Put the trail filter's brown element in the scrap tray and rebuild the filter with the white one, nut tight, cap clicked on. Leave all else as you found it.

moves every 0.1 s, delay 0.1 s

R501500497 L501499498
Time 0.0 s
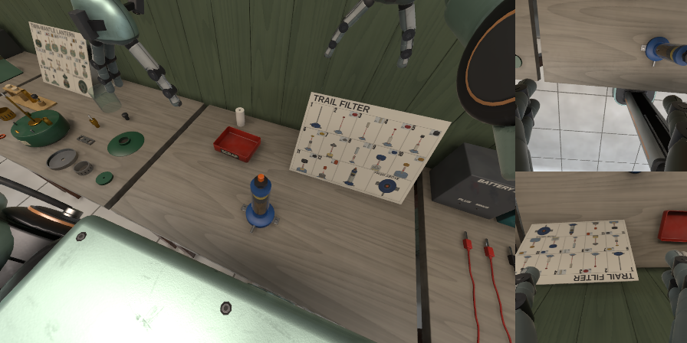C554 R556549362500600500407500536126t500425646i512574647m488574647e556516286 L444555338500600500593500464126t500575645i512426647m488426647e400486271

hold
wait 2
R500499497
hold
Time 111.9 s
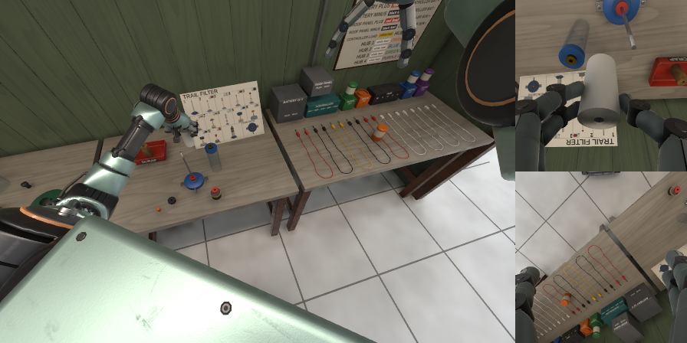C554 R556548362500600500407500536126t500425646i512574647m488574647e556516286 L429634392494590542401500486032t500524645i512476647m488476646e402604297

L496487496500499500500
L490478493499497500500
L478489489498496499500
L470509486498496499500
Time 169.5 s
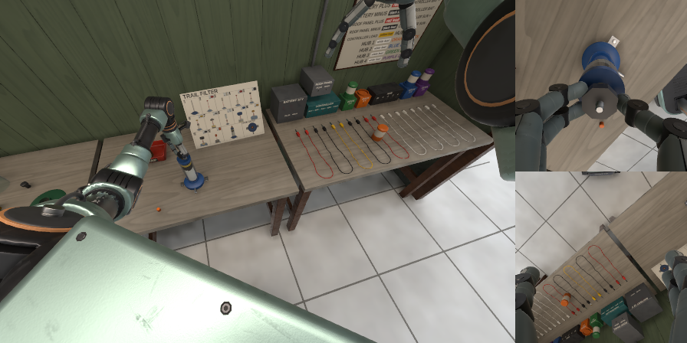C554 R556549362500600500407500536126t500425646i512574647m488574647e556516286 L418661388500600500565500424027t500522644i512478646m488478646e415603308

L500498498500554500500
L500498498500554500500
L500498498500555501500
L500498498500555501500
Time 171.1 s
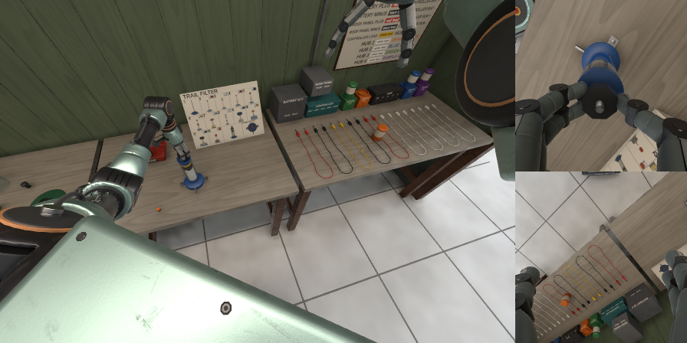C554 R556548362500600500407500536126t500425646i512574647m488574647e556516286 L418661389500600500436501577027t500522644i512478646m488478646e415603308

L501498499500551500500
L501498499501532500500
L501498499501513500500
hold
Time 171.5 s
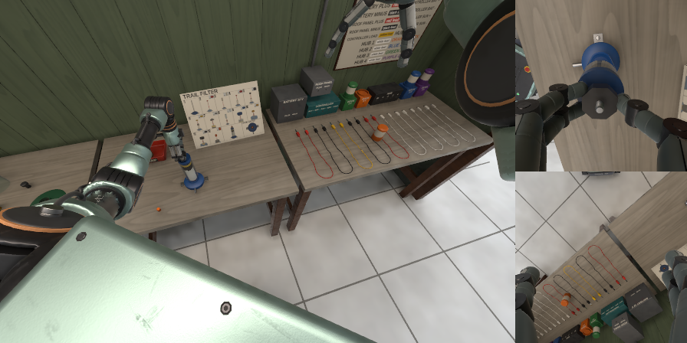C554 R556548362500600500407500536126t500425646i512574647m488574647e556516286 L418661389500600500488500599027t500522644i512478646m488478646e416603309

hold
L501498499500499500500t500483494i500514496m500515496
Lt500494498i500505499m500505499
L501498498500499500500t500501500i500499500m500499500
Lt500502500i500498500m500498500
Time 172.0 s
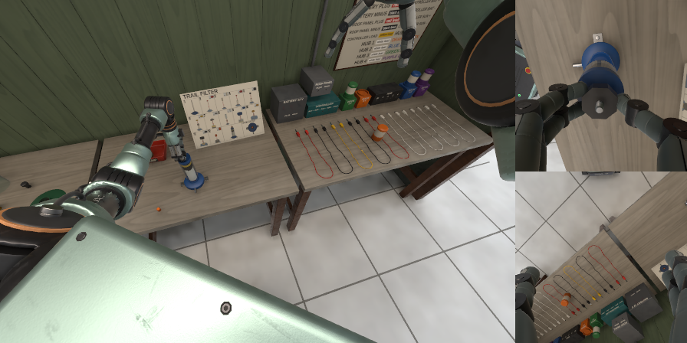C554 R556548362500600500407500536126t500425646i512574647m488574647e556516286 L418661389500600500489501599028t500522644i512478646m488477646e416603309

L501498498501499500500t500503500i500497500m500497500
L501498498501495500500t500504500i500496500m500496500
L500499498500478500500t500505501i500495500m500496500
L499499498500460500500i500495500
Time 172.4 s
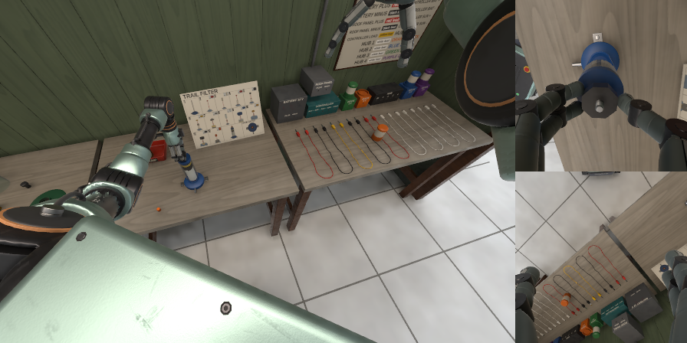C554 R556549362500600500407500536126t500425646i512574647m488574647e557516286 L418661389500600500486500599035t500526645i512474647m488474647e415603308

L500499498500450500500i500497500
L500498498500447500500i500499500
L500498498500446500500t500501500
L500498497500445500500
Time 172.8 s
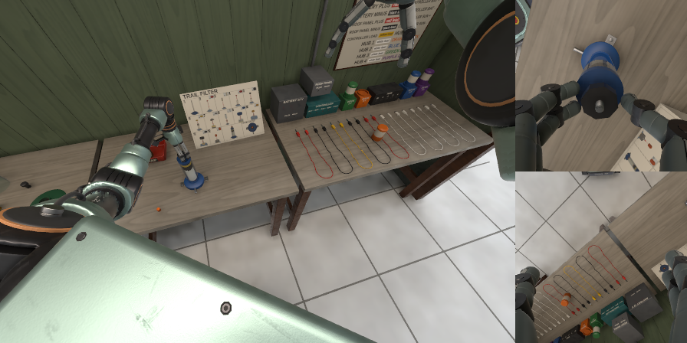C554 R556548362500600500407500536126t500425646i512574647m488574647e556516286 L418661389500600500429500570042t500530646i512470647m488471647e415603308

L500498497500444500500
L500498497500445500500
L501499498501445500500
L501499498501446500500
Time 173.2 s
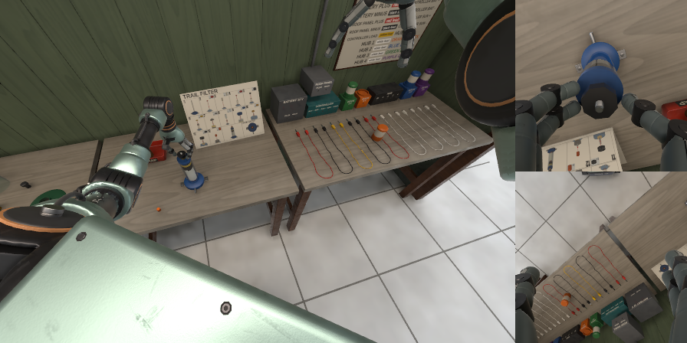C554 R556548362500600500407500536126t500425646i512574647m488574647e556516286 L418661388500600500400500498042t500530646i512470647m488471647e415603308

L501499498500445500500
L501498497500445500500
L501498498500445500500
L501498498500445500500
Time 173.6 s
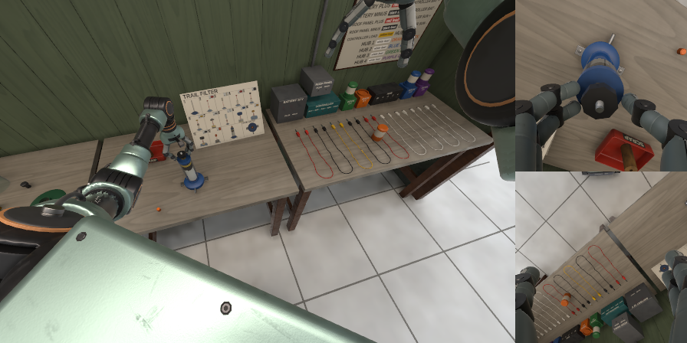C554 R556548362500600500407500536126t500425646i512574647m488574647e556516286 L418661388500600500430500429043t500530646i512470647m488471647e415603308

L502498498501445500500
L502499498501446500500
L501499498500446500500
L501498499500445500500
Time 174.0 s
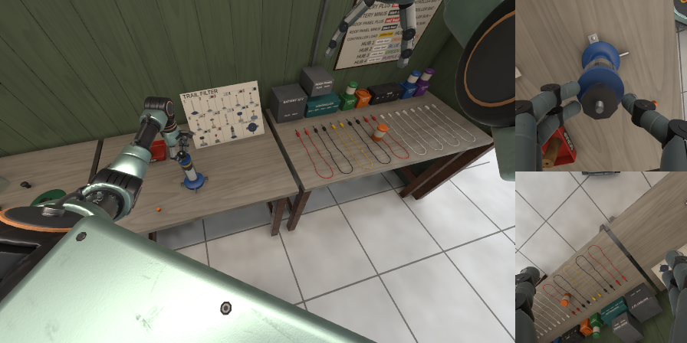C554 R556548362500600500407500536126t500425646i512574647m488574647e556516286 L418661388500600500501500400043t500530646i512470647m488471647e415604308

L501498499501445500500
L501498499501446500500
L501498499500446500500
L501498499500446500500
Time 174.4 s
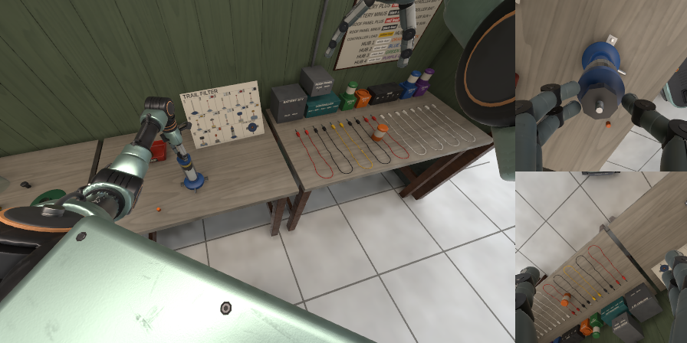C554 R556549362500600500407500536126t500425646i512574647m488574647e556516286 L418661388500600500572500430043t500530646i512470647m488471647e415603308

L501499499501446500500
L501499498501445500500
L500499498500445500500
L500498499500445500500
